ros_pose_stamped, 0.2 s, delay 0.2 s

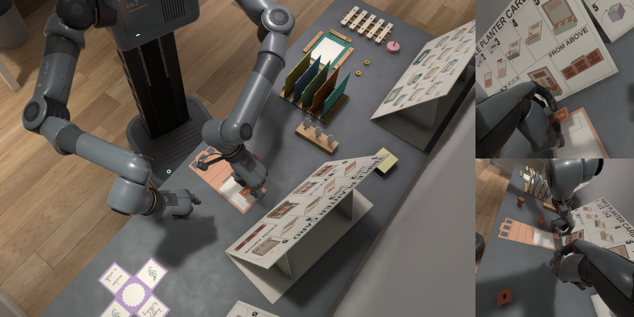R 639 -228 129, -2 -7 -100, 24 97 -7, 0, tips 35 77 95, 29 108 123, 6 40 64, -13 38 60. L 659 -13 58, 2 2 -100, -91 -42 -2, 11, tips 17 -25 108, 25 -62 110, 6 -44 65, -13 -41 58. Camera 1075 -304 1195, -40 24 -88, 52 85 0
right_pose: {position: {x: 0.6386, y: -0.2283, z: 0.1293}, orientation: {x: -0.123, y: -0.992, z: 0.034, w: 0.006}}
right_gripper: {position: 0.0000}
right_thumb: {thumb_x: 0.0353, thumb_y: 0.0771, thumb_z: 0.0947}
right_index: {index_x: 0.0292, index_y: 0.1076, index_z: 0.1228}
right_middle: {middle_x: 0.0056, middle_y: 0.0400, middle_z: 0.0644}
right_ring: {ring_x: -0.0130, ring_y: 0.0376, ring_z: 0.0596}
left_pose: {position: {x: 0.6590, y: -0.0128, z: 0.0578}, orientation: {x: -0.842, y: 0.540, z: -0.002, w: 0.011}}
left_gripper: {position: 0.0107}
left_thumb: {thumb_x: 0.0173, thumb_y: -0.0254, thumb_z: 0.1079}
left_index: {index_x: 0.0253, index_y: -0.0615, index_z: 0.1096}
left_middle: {middle_x: 0.0056, middle_y: -0.0438, middle_z: 0.0652}
left_ring: {ring_x: -0.0134, ring_y: -0.0413, ring_z: 0.0582}

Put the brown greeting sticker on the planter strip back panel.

right_pose: {position: {x: 0.6388, y: -0.2275, z: 0.1295}, orientation: {x: -0.123, y: -0.992, z: 0.034, w: 0.006}}
right_thumb: {thumb_x: 0.0355, thumb_y: 0.0773, thumb_z: 0.0942}
right_index: {index_x: 0.0294, index_y: 0.1110, index_z: 0.1212}
right_middle: {middle_x: 0.0056, middle_y: 0.0400, middle_z: 0.0643}
right_ring: {ring_x: -0.0128, ring_y: 0.0376, ring_z: 0.0596}
left_pose: {position: {x: 0.6588, y: -0.0120, z: 0.0115}, orientation: {x: -0.841, y: 0.540, z: -0.005, w: 0.010}}
left_gripper: {position: 0.0075}
left_thumb: {thumb_x: 0.0181, thumb_y: -0.0260, thumb_z: 0.1065}
left_index: {index_x: 0.0252, index_y: -0.0578, index_z: 0.1070}
left_ring: {ring_x: -0.0132, ring_y: -0.0413, ring_z: 0.0581}
